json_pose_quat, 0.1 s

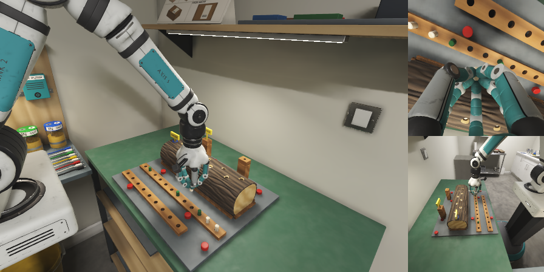R 503 -93 106, 0 0 -100, 49 87 0, 7, tips 0 -12 145, 11 -4 146, 7 9 146, -6 9 145, -11 -3 146. Base. Camera 132 -538 561, 62 66 -43, 74 -67 4
{"arm": {"position": [0.503, -0.093, 0.106], "rotation": [0.001, 0.255, 0.967, 0.000], "gripper": 0.007, "thumb": [0.000, -0.012, 0.145], "index": [0.011, -0.004, 0.146], "middle": [0.007, 0.009, 0.146], "ring": [-0.006, 0.009, 0.145], "little": [-0.011, -0.003, 0.146]}, "base": [0.000, 0.000, 0.000]}

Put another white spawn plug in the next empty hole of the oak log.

{"arm": {"position": [0.543, -0.090, 0.138], "rotation": [0.000, 0.256, 0.967, 0.001], "gripper": 0.000, "thumb": [0.000, -0.004, 0.141], "index": [-0.001, 0.000, 0.138], "middle": [-0.001, -0.001, 0.137], "ring": [0.001, -0.002, 0.137], "little": [0.003, 0.001, 0.137]}}
